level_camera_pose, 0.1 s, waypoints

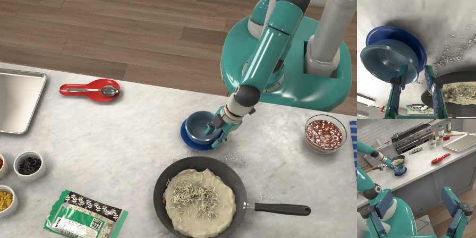R 113 954 1397, -36 31 -88, -85 28 44, 96. L 140 1190 770, -34 94 -2, 47 15 -87, 36. Camera 1249, 2 82 58, 100 -2 0
R528739599464531412415528544096 L535798443466594498547515413036

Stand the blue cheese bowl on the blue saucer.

R528738599 L540785443466594498547515413036
